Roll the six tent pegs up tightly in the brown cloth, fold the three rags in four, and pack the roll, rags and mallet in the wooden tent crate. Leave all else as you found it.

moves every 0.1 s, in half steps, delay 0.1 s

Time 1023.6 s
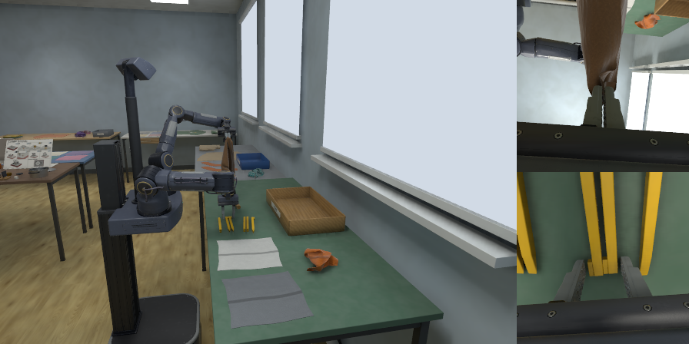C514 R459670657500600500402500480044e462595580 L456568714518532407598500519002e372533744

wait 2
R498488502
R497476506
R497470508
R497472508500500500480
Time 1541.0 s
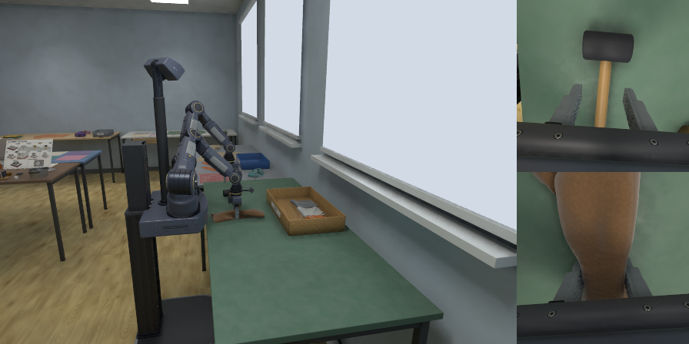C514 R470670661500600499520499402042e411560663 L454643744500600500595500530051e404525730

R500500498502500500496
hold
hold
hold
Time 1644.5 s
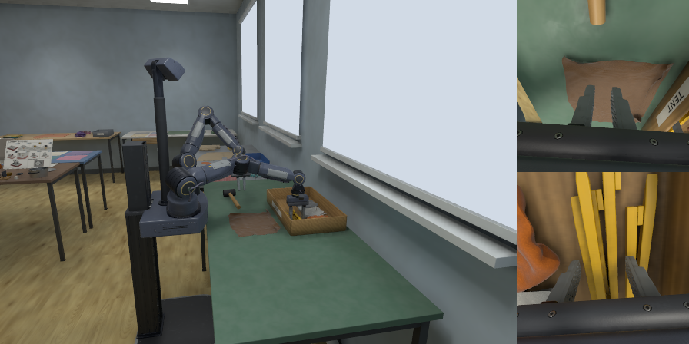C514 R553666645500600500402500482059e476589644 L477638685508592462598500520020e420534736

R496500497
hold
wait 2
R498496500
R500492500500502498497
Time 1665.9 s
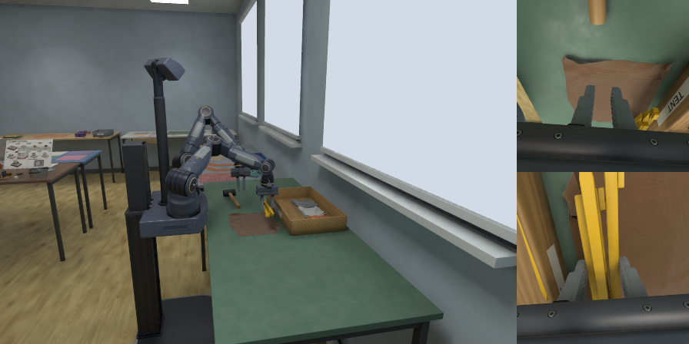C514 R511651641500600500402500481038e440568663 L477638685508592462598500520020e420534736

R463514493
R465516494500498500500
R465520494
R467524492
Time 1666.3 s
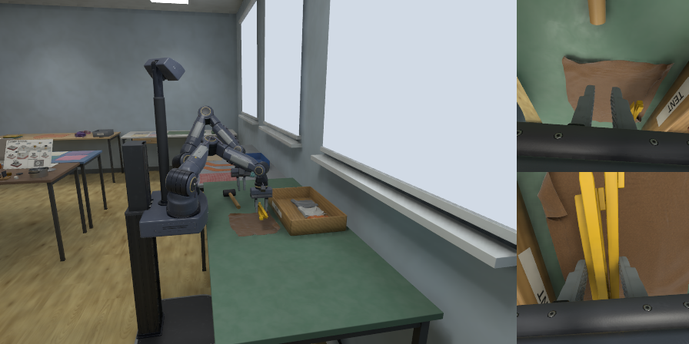C514 R504654640500600500402500480038e434568664 L477638685508592462598500520020e420534736

R469524494
R469524494e480510509
R467524494e480514509
R469524494e482512507
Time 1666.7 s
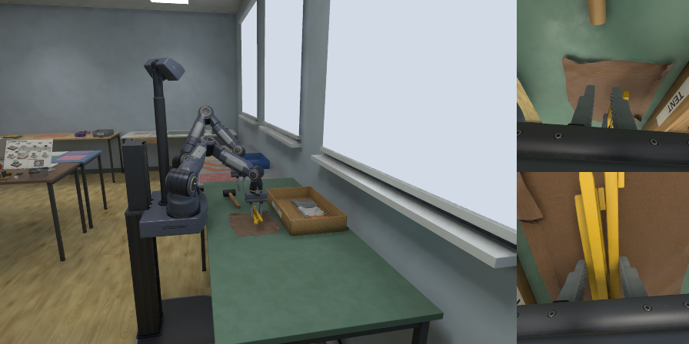C514 R497660639500600500402500480038e430570666 L477638685508592462598500520020e420534736

R474528495e491514506
R483530495e499518506
R491520496e502510502
Re502502500
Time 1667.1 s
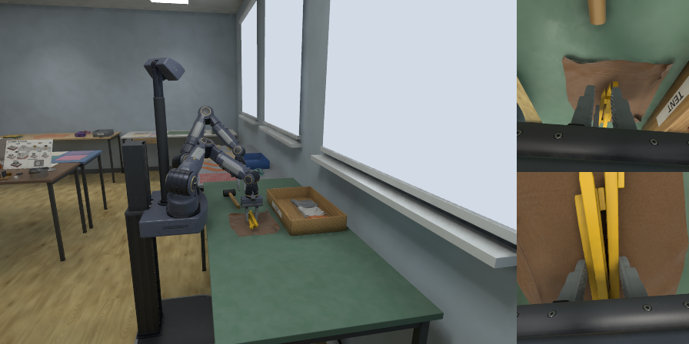C514 R492666638500600500402500480038e428573667 L477638685508592462598500520020e420534736

R498498498
hold
hold
hold
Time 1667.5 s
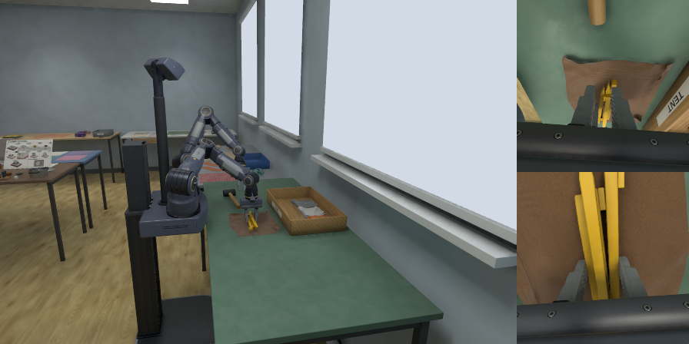C514 R491667638500600500402500480038e428573667 L477638685508592462598500520020e420534736

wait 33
R498502502500498498500
R497504506
R497504508
R499504508
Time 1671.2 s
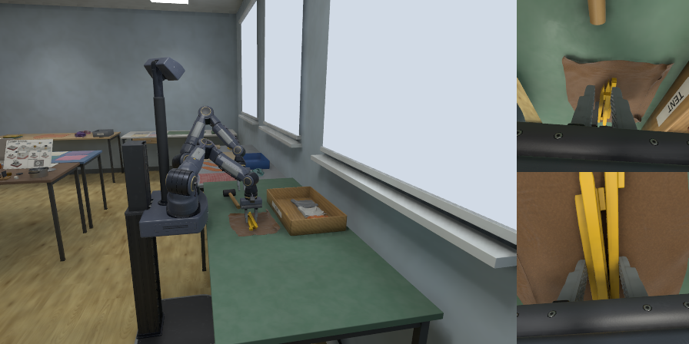C514 R491668639500600500402500479038e427573668 L477638685508592462598500520020e420534736

R497502504
hold
hold
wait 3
R498500500
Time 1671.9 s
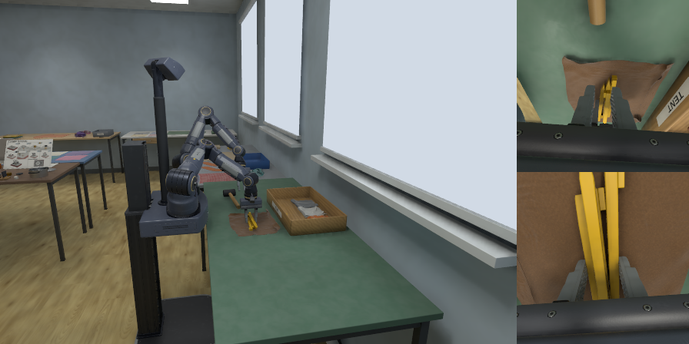C514 R491668640500600500402500479038e427574668 L477638685508592462598500520020e420534736

R498502500
R500504498
R500504498
hold
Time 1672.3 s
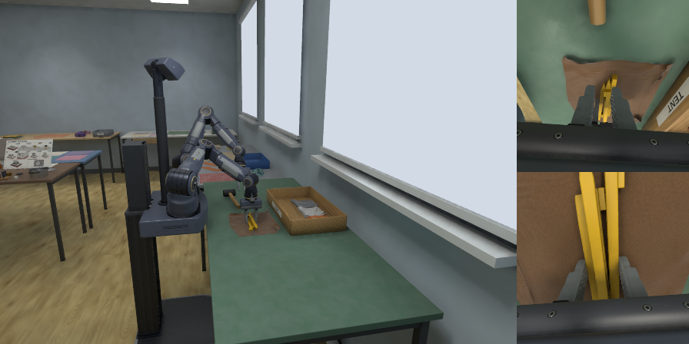C514 R491669640500600500402500479038e427574668 L477638685508592462598500520020e420534736

R498502500
R498502500
R498502498502500502500
hold
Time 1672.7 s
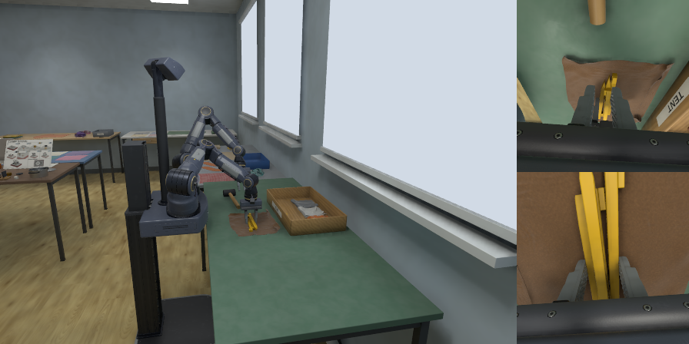C514 R491670641500600500402500479038e427575668 L477638685508592462598500520020e420534736

R498498498500500500500
hold
hold
R498498498500500500510
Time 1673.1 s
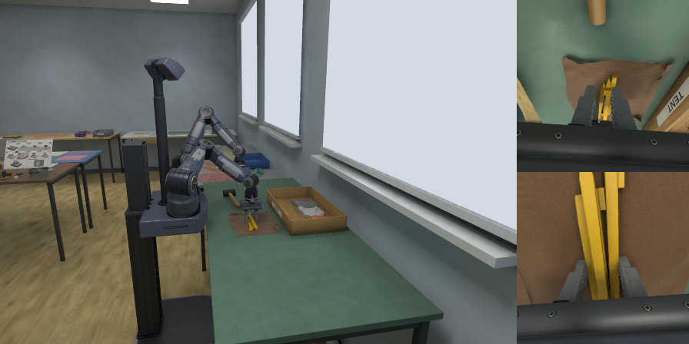C514 R491670640500600500402500479038e428575668 L477638685508592462598500520020e420534736

R498498498500500500504
hold
hold
hold
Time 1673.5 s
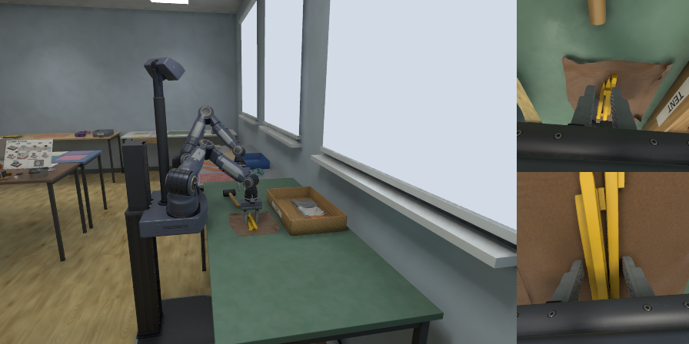C514 R491670640500600500402500479048e428575668 L477638685508592462598500520020e420534736

R500500498500500500504
hold
R498496498
R498492498
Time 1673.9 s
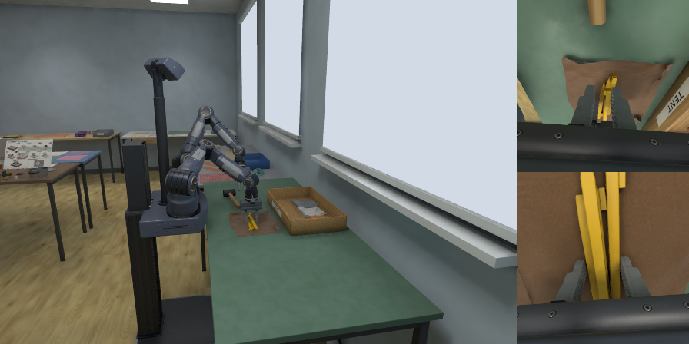C514 R491670640500600500402500479042e428575668 L477638685508592462598500520020e420534736

R498490498
hold
hold
hold
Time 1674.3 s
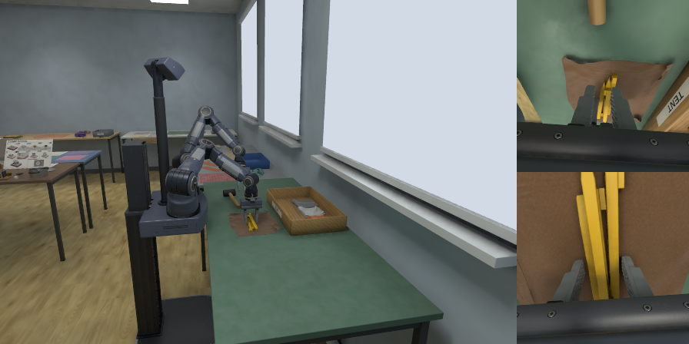C514 R491669640500600500402500479046e427574668 L477638685508592462598500520020e420534736

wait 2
R499494496
R499490492
R500488490
R502488490500502498493
R504490489
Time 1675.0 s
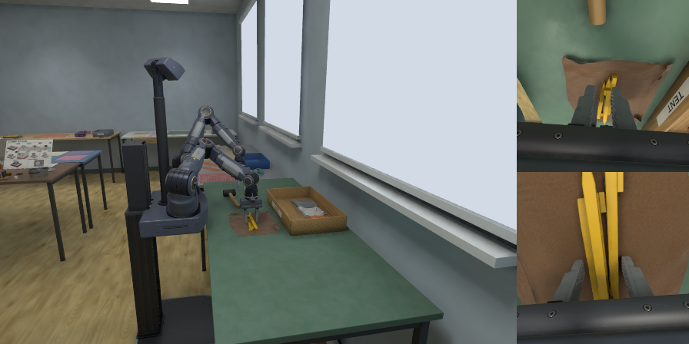C514 R491667639500600500402500479046e428573667 L477638685508592462598500520020e420534736

R504494489500500500484e506504499
R504498487
R504500487
R502498490
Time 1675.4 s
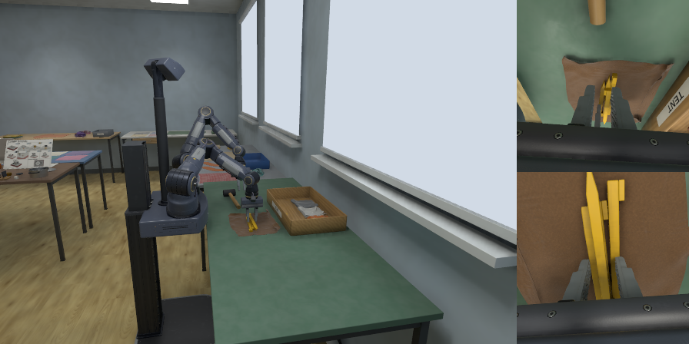C514 R492666637500600500402500480030e429573667 L477639685508592462598500520020e420534736

hold
hold
hold
R498502498500498500490
R498504498500496498500
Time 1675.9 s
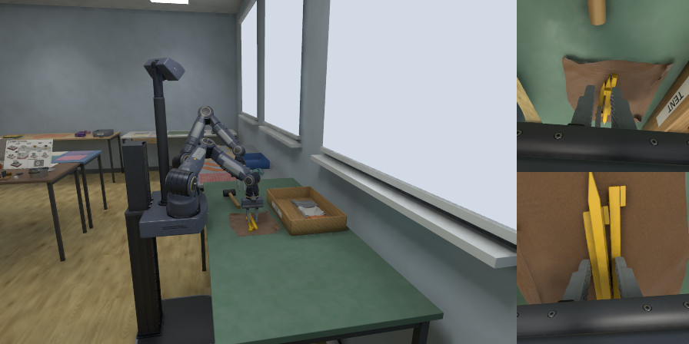C514 R493666636500600500402500480030e430573667 L477638685508592462598500520020e420534736

R498504498
R498500498502498500500
hold
hold
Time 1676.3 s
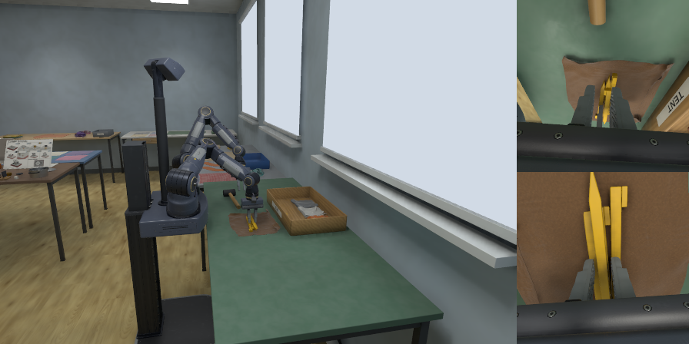C514 R493667636500600501403500478020e430573667 L477638685508592462598500520020e420534736

hold
hold
R498500498500500500492
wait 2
R498498498500500500495
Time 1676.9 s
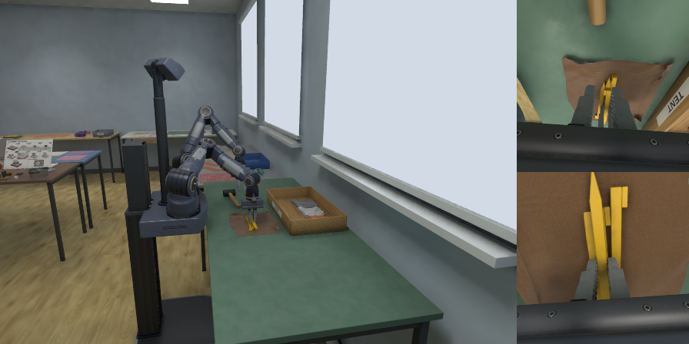C514 R493667636500600501403500477012e430573667 L477638685508592462598500520020e420534736

hold
hold
hold
R498500500500500498496
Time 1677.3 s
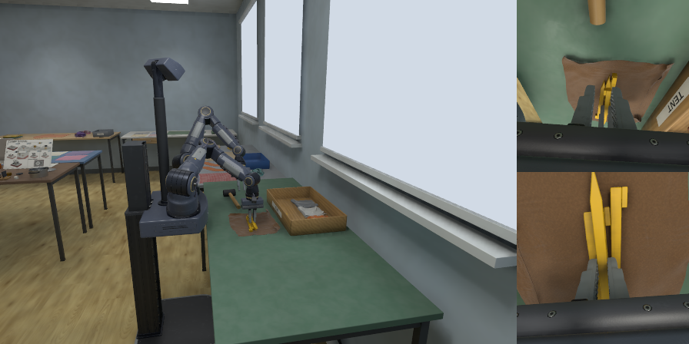C514 R493667636500600500403500477011e430573667 L477638685508592462598500520020e420534736

hold
R498498498500500500500
hold
hold
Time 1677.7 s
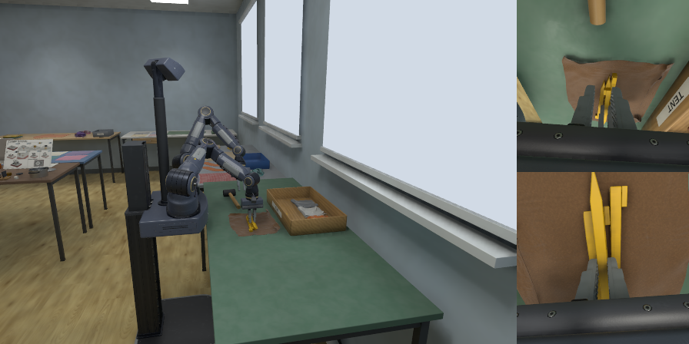C514 R493667636500600500403500477011e430573667 L477638685508592462598500520020e420534736

hold
R506476499
R514454503
R525450507
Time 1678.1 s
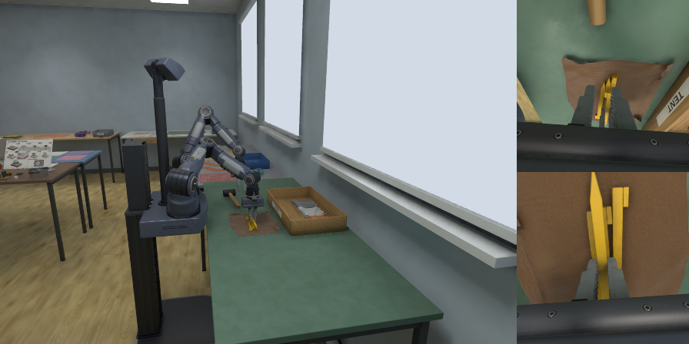C514 R494663636500600501403500478011e430572666 L477638685508592462598500520020e420534736

R535456510e515494495
R541460512500502502500
R541462512
R541464512500502500500
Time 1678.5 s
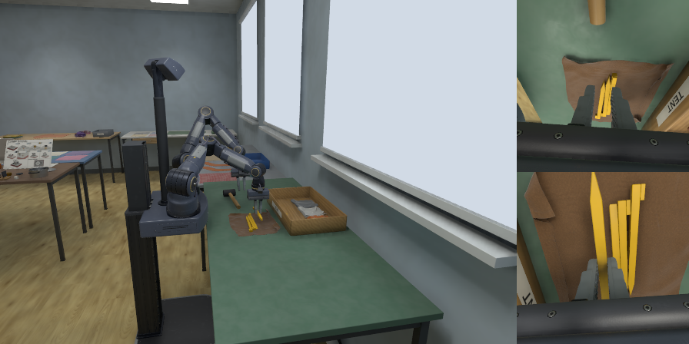C514 R501654639499600500402499478011e432569665 L477638685508592462598500520020e420534736

R545466512
R548474515500502498500
R552482516
R552486516500502500500
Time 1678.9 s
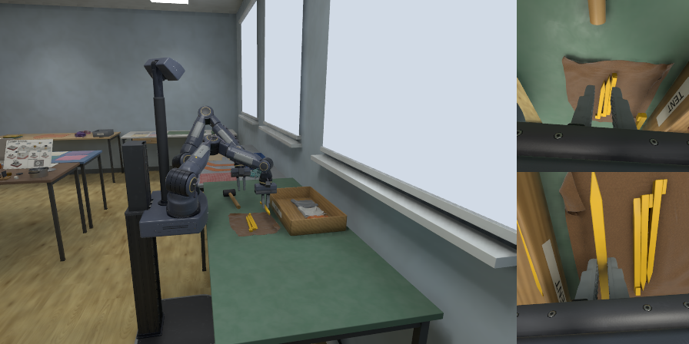C514 R511648642500600500402500479011e438567663 L477638685508592462598500520020e420534736

R554486516
R554488516
R552490516502502498500
R552494516
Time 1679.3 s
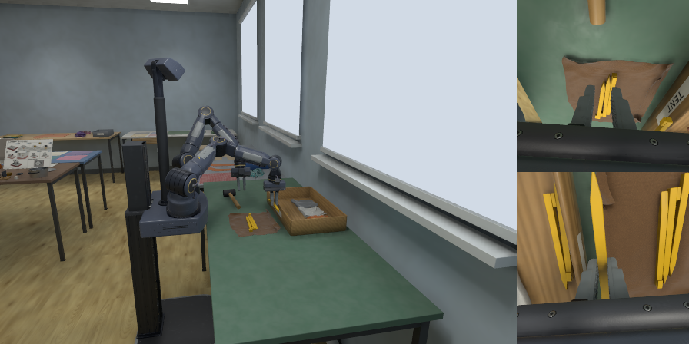C514 R523646646499600500402499480011e447569660 L477638685508592462598500520020e420534736

R554498516500502500500
R554502514500502500500e548530482
R554502514
R552506516500502498500
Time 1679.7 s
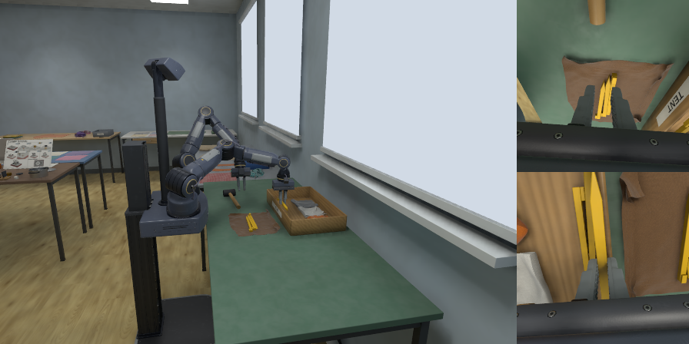C514 R535646650499600500402499482011e457573656 L477638685508592462598500520020e420534736

R546514513
R543528512502502498500
R537536511502502498500
R525546507500502500500
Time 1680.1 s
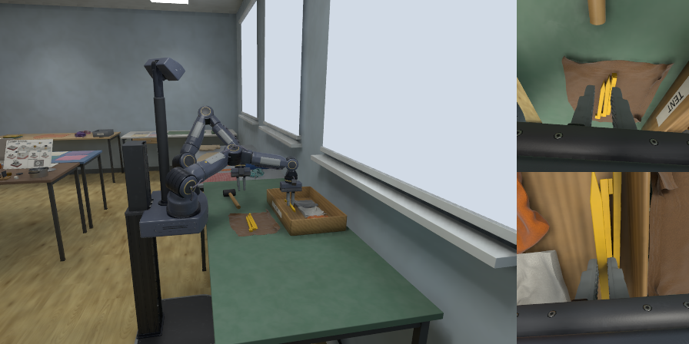C514 R545650653500600500401500483011e466579651 L477638685508592462598499520020e420534736

R514552503500502500500
R504554499
R500552498
R498532498
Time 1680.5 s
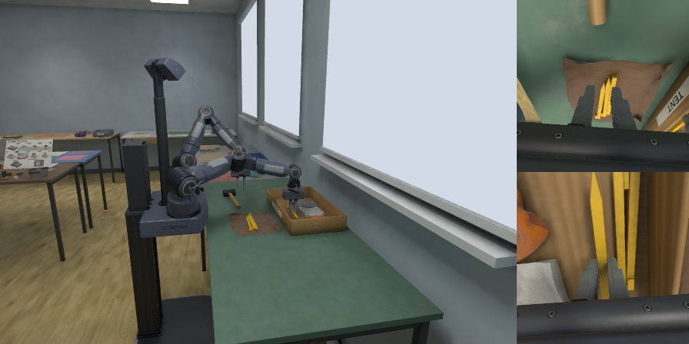C514 R548662654499600500401499484011e471586649 L477638685508592462598500520020e420534736

hold
hold
hold
R498502498
R498506500
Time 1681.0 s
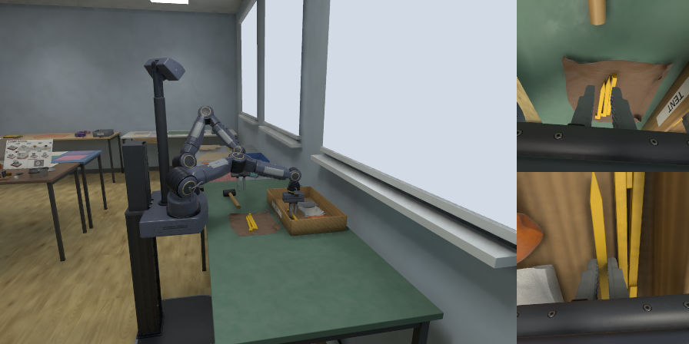C514 R548664654500600500401500484011e472589649 L477638685508592462598500520020e420534736

R498510500
R498510498
R498510498
R498508498502500498500
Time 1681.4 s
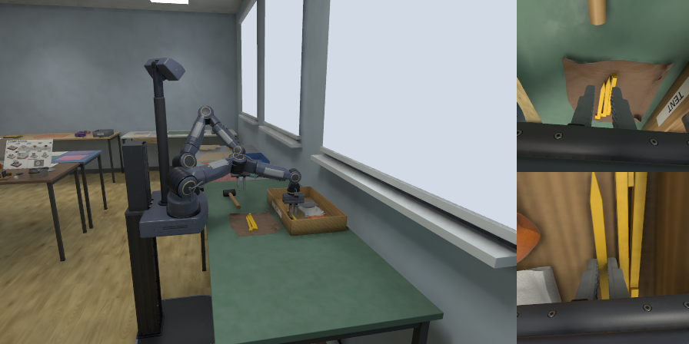C514 R548667654500600500401500484011e472590649 L477638685508592462598500520020e420534736

hold
hold
hold
R498498498500500500510
R498498498500500500505
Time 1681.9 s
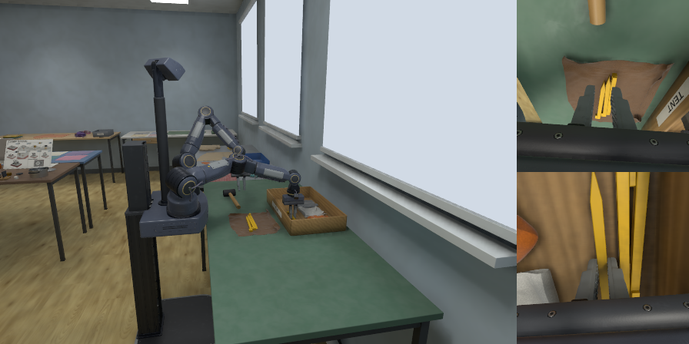C514 R548668654500600501401500484011e472590649 L477638685508592462598500520020e420534736

hold
hold
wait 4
R498496498
R498488498
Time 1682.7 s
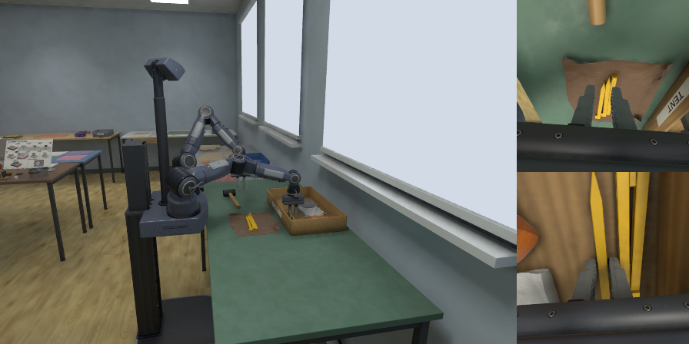C514 R548668654500600500401500484016e472590649 L477638685508592462598500520020e420534736

R498482498
R498480498
R498484498
hold
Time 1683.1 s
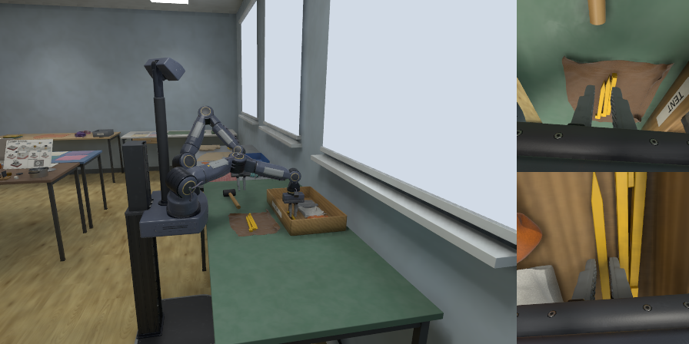C514 R548665654500600501401500484016e472588649 L477638685508592462598500520020e420534736

hold
hold
R498498491500500500508
R495498485500500500517
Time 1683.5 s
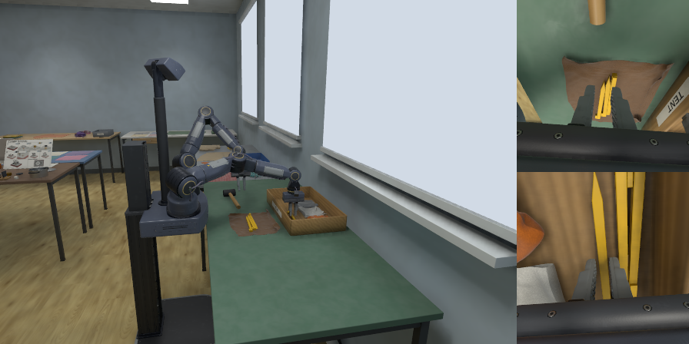C514 R548664654500600500401500484016e471588649 L477638685508592462598500520020e420534736

R493498482
R493498482500500500525
R495498483
R495498483498500500508
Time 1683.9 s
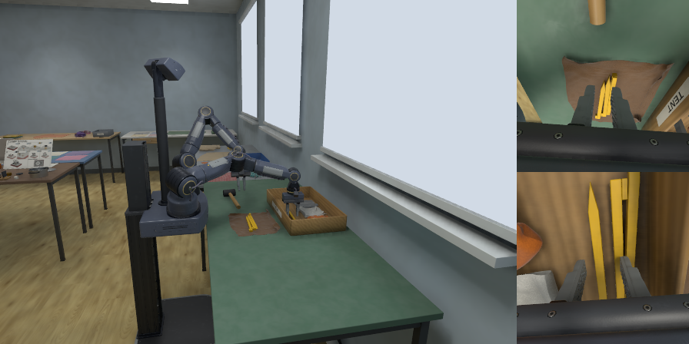C514 R547664651500600500401500484042e471587649 L477638685508592462598500520020e420534736

R493500482
R495500483
R496498487
hold
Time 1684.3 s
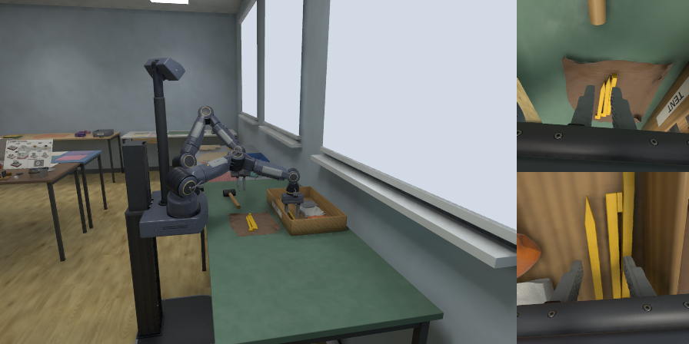C514 R546664648500600499401500484050e470586650 L477638685508592462598500520020e420534736

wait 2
R498502498
R498504498
R498506498502500500500
R498506498
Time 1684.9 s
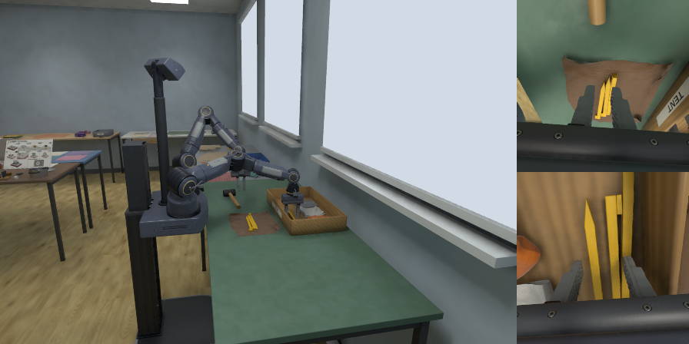C514 R546665647500600499401500484050e470586650 L477638685508592462598500520020e420534736

R498506498
R498504500
hold
hold
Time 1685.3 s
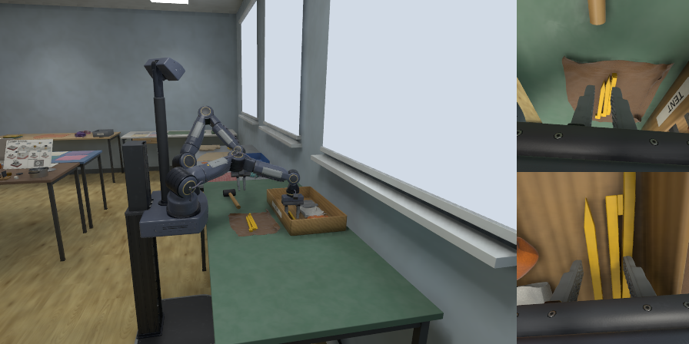C514 R546666647500600500401500484050e470587650 L477638685508592462598500520020e420534736

hold
R498502502
R497500508
R496502511
R498500512
R498500510
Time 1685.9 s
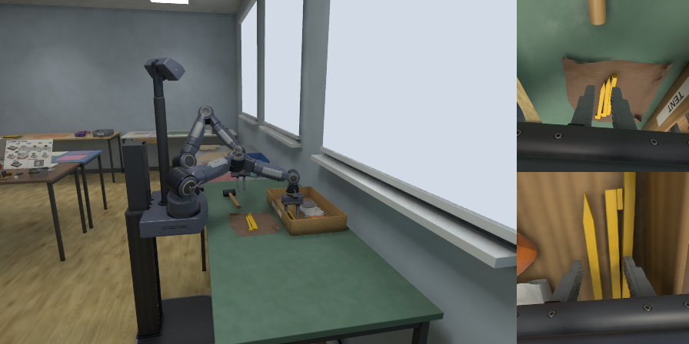C514 R546666649500600500401500484050e470587650 L477638685508592462598500520020e420534736

R498500510
R496500509
R498500510
R501500506
